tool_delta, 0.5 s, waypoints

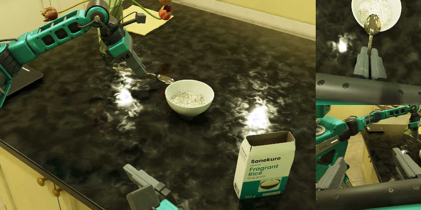R -72 410 323, -59 24 77, 71 -28 64, 94. L -52 568 922, 51 86 2, 5 0 -100, 8. Camera 716, 0 60 80, 100 0 0

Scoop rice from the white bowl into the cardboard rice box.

R500500500 L529510524506486488492
